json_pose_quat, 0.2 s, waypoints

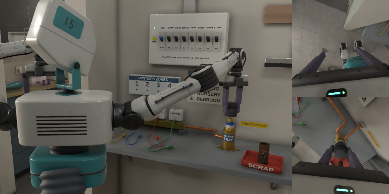R 220 -708 189, 0 0 -100, 23 -97 0, 55. L 300 165 225, 0 0 -100, 0 -100 0, 128. Base. Camera -955 -214 501, 98 -8 -20, -8 -100 1
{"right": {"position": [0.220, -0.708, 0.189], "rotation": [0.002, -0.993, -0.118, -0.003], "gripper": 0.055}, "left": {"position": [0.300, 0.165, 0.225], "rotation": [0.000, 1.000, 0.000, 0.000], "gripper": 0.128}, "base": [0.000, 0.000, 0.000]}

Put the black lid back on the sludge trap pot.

{"right": {"position": [0.220, -0.709, 0.188], "rotation": [0.001, -0.993, -0.116, -0.003], "gripper": 0.045}}
